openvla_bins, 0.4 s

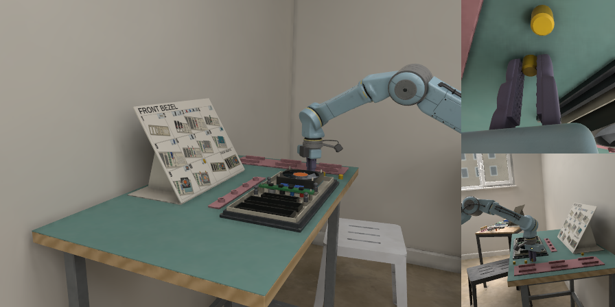R 285 65 1321, 1 98 21, 30 20 -94, 14. Base. Camera 352, 0 -98 -21

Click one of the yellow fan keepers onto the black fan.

127 120 126 128 128 128 1 128 128 128
